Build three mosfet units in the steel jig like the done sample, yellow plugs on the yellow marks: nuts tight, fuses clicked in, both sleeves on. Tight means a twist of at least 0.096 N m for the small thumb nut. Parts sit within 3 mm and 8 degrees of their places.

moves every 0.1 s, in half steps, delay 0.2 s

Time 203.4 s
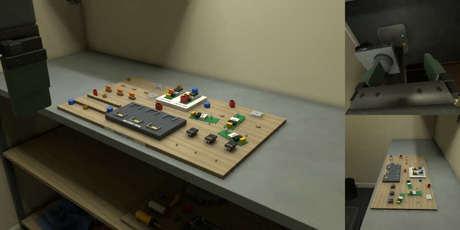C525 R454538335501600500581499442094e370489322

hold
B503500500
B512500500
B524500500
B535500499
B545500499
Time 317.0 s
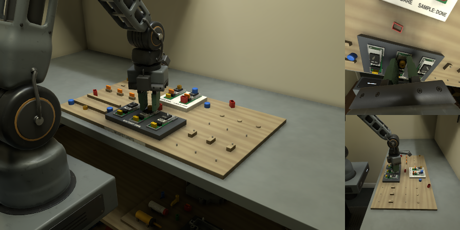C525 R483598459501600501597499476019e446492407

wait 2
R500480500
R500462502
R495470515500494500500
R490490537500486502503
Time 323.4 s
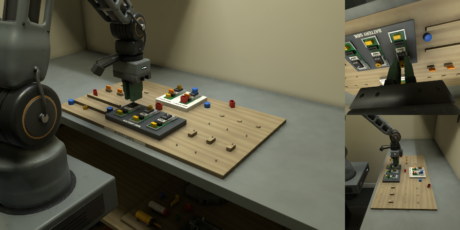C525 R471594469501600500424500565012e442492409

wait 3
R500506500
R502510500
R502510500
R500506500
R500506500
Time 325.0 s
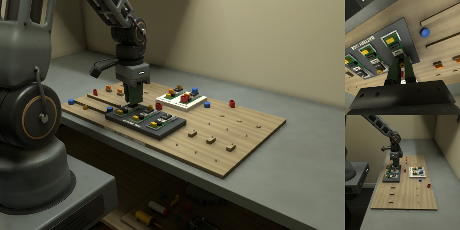C525 R471597469501600501455500589012e443492410

R500502500500616500500
R500502500500616500500
R500502500500616500500
R500502500502618500500
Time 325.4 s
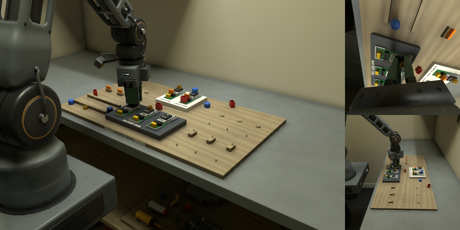C525 R471597469501600501540499592012e443492410

R500502500502618500500
R500502500500616500500
R500502500500616500500
R500502500502616500500
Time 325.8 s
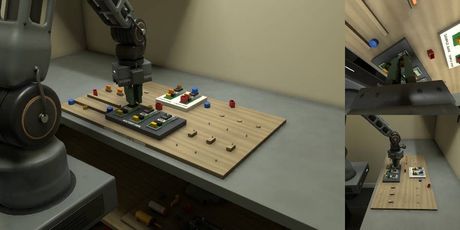C525 R471597469501600501596499527012e443492410

R500502500502616500500
R500502500500618500500
R500502500500618500500
R500502502502616500500
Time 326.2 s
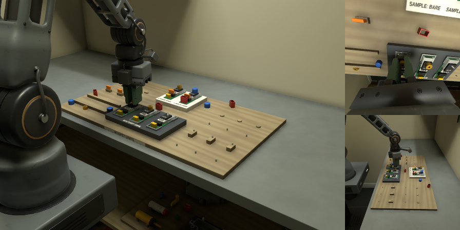C525 R471597469501600501582500443012e443492410

R500502502502616500500
R500502502500618500500
R500502502500616500500
R500502502502616500500
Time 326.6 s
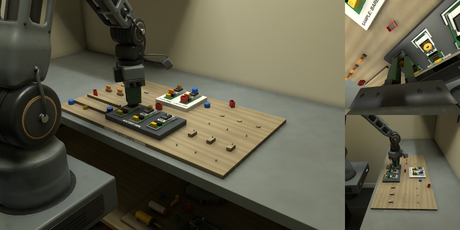C525 R471597469501600501508501400012e443492410

R500502500502616500500
R500502500502618500500
R500502500500618500500
R500502500500618500500
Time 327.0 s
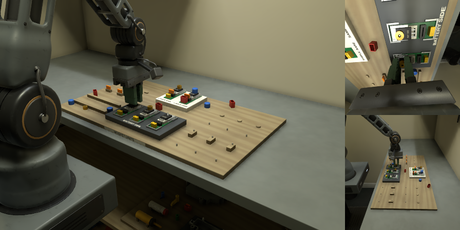C525 R471597469501600501428501430012e443492410

R502502500500612500500
R502502500502594500500
R500502500502572500500
R500502500500540500500
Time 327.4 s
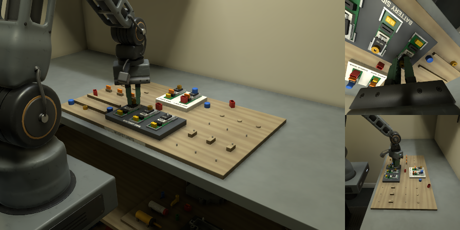C525 R471597469500600501400500505012e443492411

hold
hold
R500502500500500500510
R500502500500500500507
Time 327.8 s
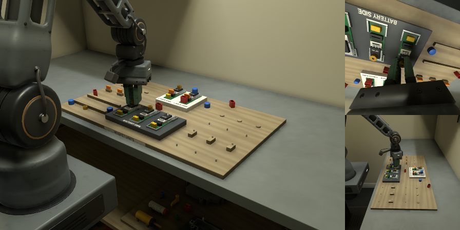C525 R471597469500600501402500522012e443492411

hold
hold
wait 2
R500500500500496500500
R500500500500472500500
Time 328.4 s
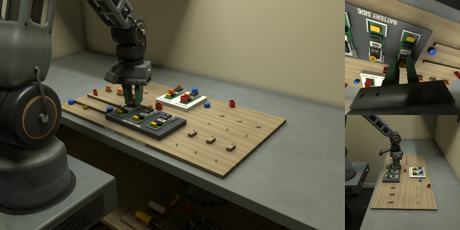C525 R471597469500600501402500522019e443492411

R500500500500442500500
R500498500500412500500
R500498500500392500500
R500500500500386500500
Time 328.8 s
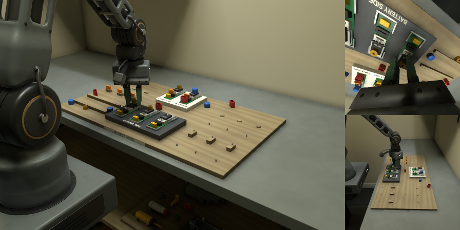C525 R471597469501600501402501481019e443492411

R500500500500384500500
R498500500500384500500
R498500500500384500500
R500500500500384500500
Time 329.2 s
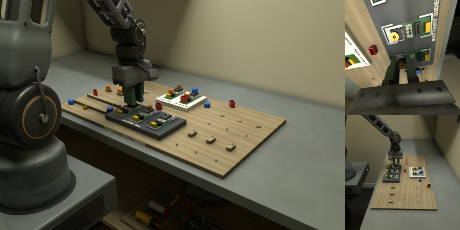C525 R471597469501600501452501412019e443492410

R500500500500384500500
R500500498500384500500
R500500498500384500500
R500500500500384500500
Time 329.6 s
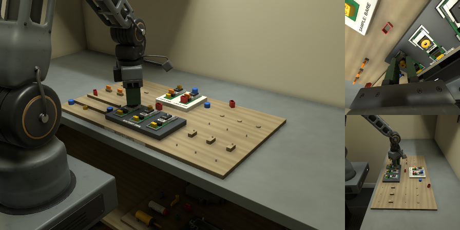C525 R471597469500600501538501407019e443492410

R500500500500384500500
R502500500500384500500
R502500498500384498500
R500500498500384498500
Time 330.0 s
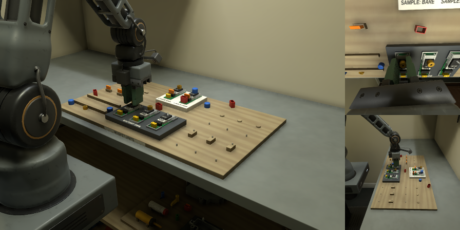C525 R471597469500600501596501471019e443492410

R500498500498384500500
R502500500498384500500
R502500500500386500500
R500500500500384500500
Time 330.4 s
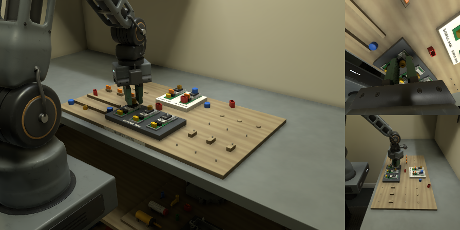C525 R471597469500600501583499556019e443492410

R500500500500384500500
R500500502500384500500
R500500500500384500500
R500500500500384500500
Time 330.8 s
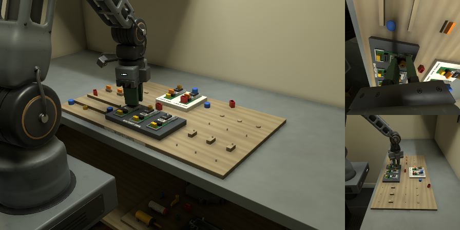C525 R471597469500600501509499600019e443492411

R500500500500388500500
R500500502500406500500
R500500502500430500481
R500500500500462500500
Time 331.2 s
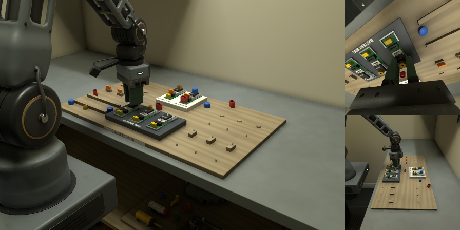C525 R471597469500600501433500574019e443492411

R500500498500486500500
hold
hold
hold
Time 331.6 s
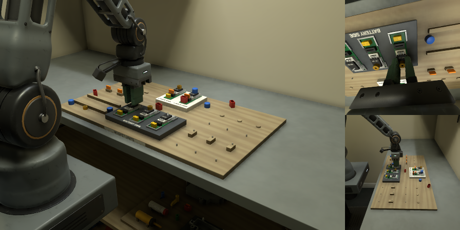C525 R471597469500600501421500561013e443492411

R500500500500506500500
R500500500500530500500
R500500500500560500500
R502500500500588500500
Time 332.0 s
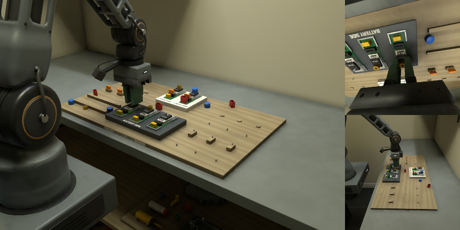C525 R471597469500600501427500569013e443492411

R502500500500606500500
R500500500500614500500
R500500500500616498500
R500500500500616498500
